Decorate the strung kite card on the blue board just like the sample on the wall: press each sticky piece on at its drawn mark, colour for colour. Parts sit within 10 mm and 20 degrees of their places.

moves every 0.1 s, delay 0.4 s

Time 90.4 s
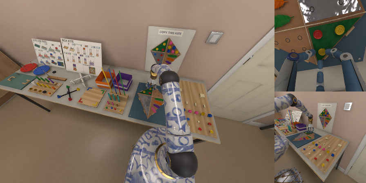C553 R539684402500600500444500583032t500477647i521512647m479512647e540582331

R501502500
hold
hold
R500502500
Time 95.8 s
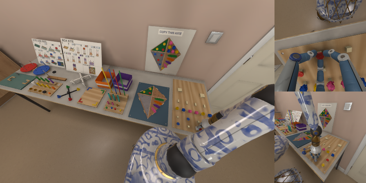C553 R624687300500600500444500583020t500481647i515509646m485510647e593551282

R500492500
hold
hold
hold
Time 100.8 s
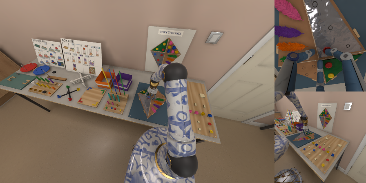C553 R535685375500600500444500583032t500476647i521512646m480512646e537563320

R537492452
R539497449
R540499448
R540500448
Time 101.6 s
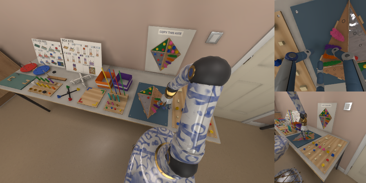C553 R560674343499600501444499583039t500473647i524514646m477514646e550544301

R530508461
R521511473
R512511485
R505507494
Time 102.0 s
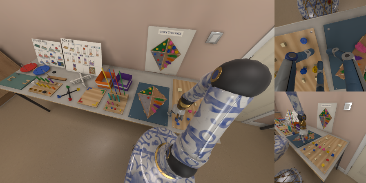C553 R576675321500600501444499583039t500473647i524514646m477514646e560539291

hold
hold
hold
R500508500
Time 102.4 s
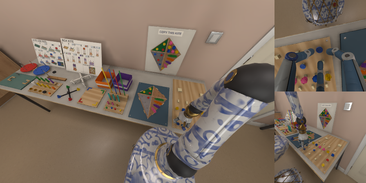C553 R584679311500600500444500583039t500473647i524514646m477514646e568540288

R500516500
R500517500
R499514500t500503500i498499500m502499500
R499508500t500506500i496498500m504498500
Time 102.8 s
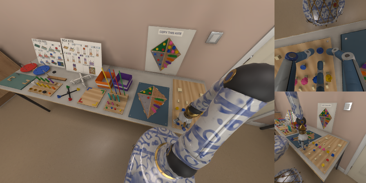C553 R584680311500600500444500583039t500473647i524514646m477514646e569540288

hold
Rt500506500i496498500m504498500
Rt500506500i496497500m504497500
Rt500506500i496497500m504497500
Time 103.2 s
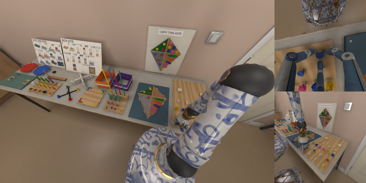C553 R584687310500600500444500583037t500474647i523514646m477513646e572545294

Rt500500499i496497500m504497500
Ri496498500m504497500
Ri496498500m500500499
R500500500i495498500
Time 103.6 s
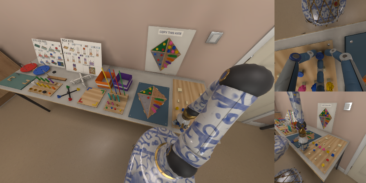C553 R584687310500600500444500583025t500481647i518511647m482511647e573545295

Rt500503499i497498498m505498498
Rt500507498i494496496m510495496
Rt500505498i495497496m508496497
hold
R500498500m506496498
R500492500
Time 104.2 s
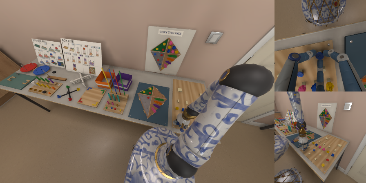C553 R584687310500600500444500583022t500480646i515508647m483510646e573545295

R500486500i494498498
R500484499
R500486500
R500492500
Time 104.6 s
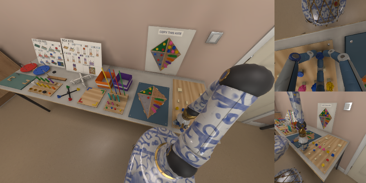C553 R584687310500600500444500583020t500481646i515508646m484509646e572545294

hold
hold
R495494505e490497500
R488489512i495497498m507496497
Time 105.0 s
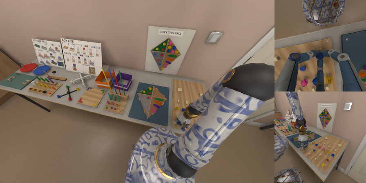C553 R584680311500600500444500583020t500481646i515508646m484509647e569541289

R477489521
R469492530
R462496537
R457499541
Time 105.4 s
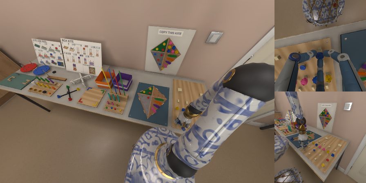C553 R583679311500600500444500583020t500481646i515508646m484509647e567540289

R455500542
R455500542t500505498i494497497m508495495
R456500542t500506498i493497497m509495495
R456500542i492497497
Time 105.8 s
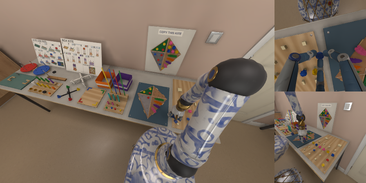C553 R571675324501600500444501583020t500481646i515508646m484509647e557539292

R455500542
R455500542
R456500542
R457501542
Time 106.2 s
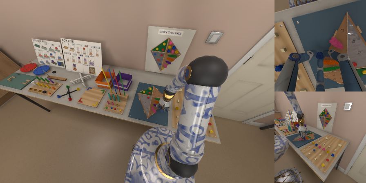C553 R551675342501600500444501583020t500481646i515508646m485509646e545543301

R457504541
R460509539
R470517529e481528519
R480523519501500501500t500505498i494498497m507496497e486526516
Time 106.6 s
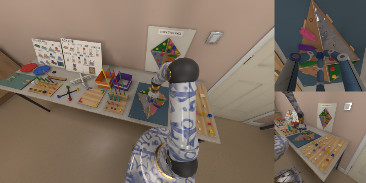C553 R532675361501600499444501583020t500481646i515508647m485509646e535550309

R490520510t500502499i498499499m502498499
R497513504t500499500i501500500m499500500
R500506501t500498500i501501500m499501500
Rt500498500i502501500m499501500
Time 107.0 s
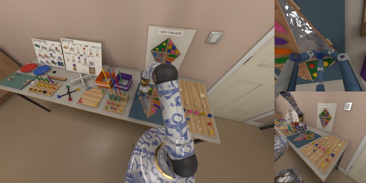C553 R515680376501600499444501583020t500481646i515508647m485509646e526562318

Rt500498500i502501500m498501500
Rt500497500i503502500m497501500
Rt500498500i504503500m497501500
Rm497501500
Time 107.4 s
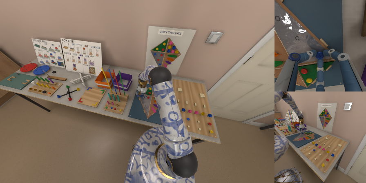C553 R512686379500600500444500583023t500479646i516509647m484510647e523568321

R501498499
R502493500
R507492500
R515496501
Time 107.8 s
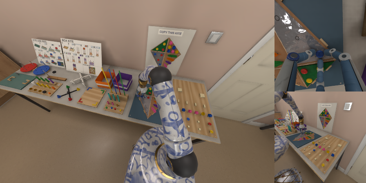C553 R513686379500600500444500583029t500477646i519510647m481511647e524568321

R517500501
R511503501
R504504500
R501505500
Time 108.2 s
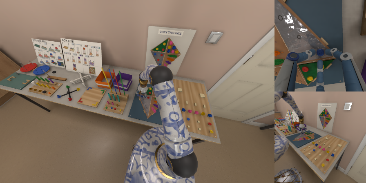C553 R514684379500600500444500583032t500476646i521512647m479512647e525566320

hold
R500502500
hold
hold
